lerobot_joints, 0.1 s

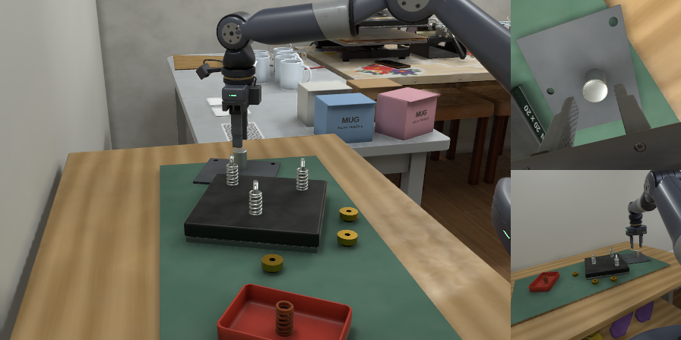R joints 5 63 35 0 82 -5, 696 -60 88, 0 -1 -100, 0 -100 1, 42. Torso joints 535. Base. Camera 465 999 444, 17 -91 -37, -98 -18 0
{"j1.pos": 5.3, "j2.pos": 62.6, "j3.pos": 35.1, "j4.pos": -0.4, "j5.pos": 82.4, "j6.pos": -5.4, "grip.pos": 38, "t1.pos": 534.7, "forward.pos": 0.0, "left.pos": 0.0, "turn_left.pos": 0.0}

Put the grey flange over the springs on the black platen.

{"j1.pos": 5.3, "j2.pos": 62.8, "j3.pos": 35.3, "j4.pos": -0.4, "j5.pos": 82.1, "j6.pos": -5.4, "grip.pos": 38, "t1.pos": 534.7, "forward.pos": 0.0, "left.pos": 0.1, "turn_left.pos": 0.0}
